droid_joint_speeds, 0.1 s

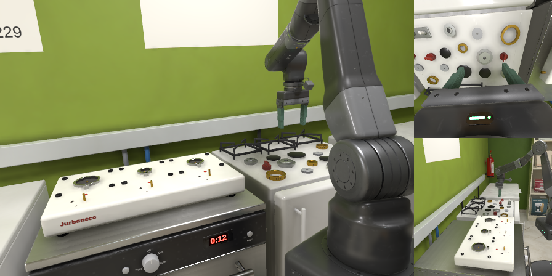R joints 28 29 82 0 67 -15, 465 -292 1022, 4 -1 -100, 23 97 0, 88. Torso joints 444. Base. Camera -159 528 1215, 80 -56 -23, -58 -81 -7

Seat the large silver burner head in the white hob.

[-0.05, 0.19, 0.00, -0.03, -0.22, 0.09, 0.20, 0.000, 0.000, 0.000, 0.00]
